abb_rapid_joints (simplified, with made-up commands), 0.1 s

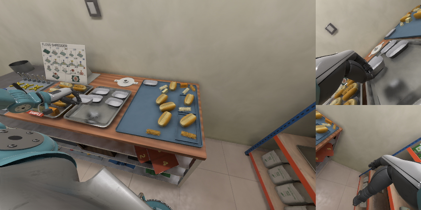R joints 76 57 -31 122 67 -106 45, 482 -299 272, 0 0 -100, 100 0 0, 96, tips 15 -12 123, 21 106 124, 4 106 125. L joints 49 121 -95 99 65 25 36, 301 670 89, 36 9 -93, -90 -21 -37, 0, tips 15 -39 124, 21 -53 126, 4 -54 126. Torso joints 257. Base. Head 32 44. Camera 158 43 495, 61 38 -69, 52 -85 0
T_ROB_R: MoveAbsJ [75.8,57.3,-30.9,121.8,66.6,-106.3,45.0], v10, fine, tool0;
T_ROB_R: g_MoveTo 96.0;
T_ROB_R: Set_thumb [15.0,-12.0,123.1];
T_ROB_R: Set_index [21.2,105.6,124.3];
T_ROB_R: Set_middle [4.0,106.3,125.3];
T_ROB_L: MoveAbsJ [49.5,121.2,-94.9,98.8,65.5,25.1,35.8], v10, fine, tool0;
T_ROB_L: g_MoveTo 0.0;
T_ROB_L: Set_thumb [15.4,-39.1,124.4];
T_ROB_L: Set_index [21.4,-52.6,125.7];
T_ROB_L: Set_middle [4.4,-53.7,125.6];
Set_torso [256.8];
Set_base [0.0,0.0,0.0];
Set_head [31.5,44.0];

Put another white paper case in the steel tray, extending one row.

T_ROB_L: MoveAbsJ [49.1,120.6,-96.8,97.0,64.6,27.5,36.3], v150, fine, tool0;
T_ROB_L: Set_thumb [15.4,-42.6,123.1];
T_ROB_L: Set_index [21.0,-49.4,124.5];
T_ROB_L: Set_middle [3.8,-52.7,125.1];
Set_head [31.4,44.0];
